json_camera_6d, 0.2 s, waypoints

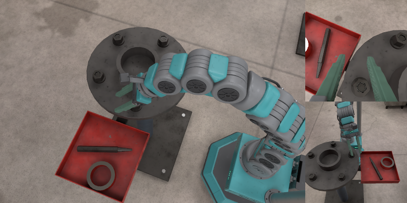R -104 1 783, -63 29 72, 1 -92 38, 42. Camera 1666, -1 -38 -92
{"arm": {"position": [-0.104, 0.001, 0.783], "rotation": [-0.775, -0.247, -0.581, 0.006, -0.923, 0.384], "gripper": 0.042}}

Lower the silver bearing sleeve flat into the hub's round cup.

{"arm": {"position": [-0.117, 0.050, 0.781], "rotation": [-0.769, -0.193, -0.610, -0.072, -0.921, 0.383], "gripper": 0.038}}
